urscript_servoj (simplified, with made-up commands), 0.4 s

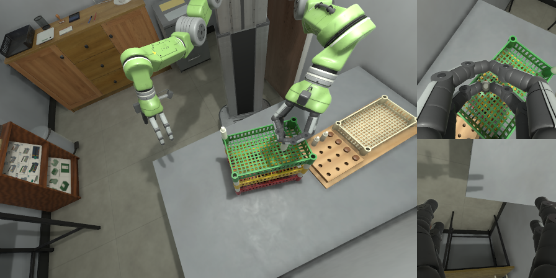R joints 34 -25 85 53 141 118 77, 469 -455 232, 25 -16 -96, 85 51 13, 126, tips 18 -74 147, 18 74 147, -18 74 147, -18 -74 147. L joints -15 12 73 27 49 -94 88, 674 -52 341, 43 -47 -77, -74 -68 1, 0, tips 18 8 143, 18 -3 141, -18 -12 146, -18 11 146. Torso joints 808. Base. Camera 903 -206 807, -51 -9 -86, 13 97 -18
right: servoj([0.5889, -0.4280, 1.4784, 0.9176, 2.4568, 2.0509, 1.3373])
right: rq_move(0)
right: set_thumb([0.018, -0.074, 0.147])
right: set_index([0.018, 0.074, 0.147])
right: set_middle([-0.018, 0.074, 0.147])
right: set_ring([-0.018, -0.074, 0.147])
left: servoj([-0.2611, 0.2119, 1.2787, 0.4757, 0.8559, -1.6403, 1.5371])
left: rq_move(255)
left: set_thumb([0.018, 0.008, 0.143])
left: set_index([0.018, -0.003, 0.141])
left: set_middle([-0.018, -0.012, 0.146])
left: set_ring([-0.018, 0.011, 0.146])
set_torso([0.808])
set_base([0.000, 0.000, 0.0000])

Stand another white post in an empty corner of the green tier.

right: servoj([0.5901, -0.4288, 1.4792, 0.9180, 2.4578, 2.0519, 1.3357])
left: servoj([-0.4560, 0.4948, 1.0492, 0.3535, 0.5994, -1.4443, 1.7128])
left: set_thumb([0.018, 0.006, 0.141])
left: set_index([0.018, 0.001, 0.139])
left: set_middle([-0.018, 0.003, 0.138])
left: set_ring([-0.018, -0.004, 0.138])
set_base([0.000, 0.000, 0.0001])
